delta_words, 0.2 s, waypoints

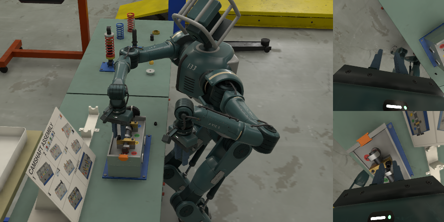R -174 1072 1443, 0 100 0, -95 0 32, 23. L 73 987 1196, 0 100 0, -57 0 82, 33. Base. Camera 1229, 1 55 84, 100 -2 0

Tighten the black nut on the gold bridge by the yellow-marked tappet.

R down 1 ccw 7 L right 0 B500500500
